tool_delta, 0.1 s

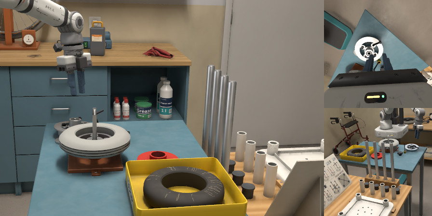R -268 396 1410, 10 99 -9, 61 0 79, 26. Base. Camera 534, 1 30 95, 100 -4 0

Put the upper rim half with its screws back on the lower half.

R511510521508494552500
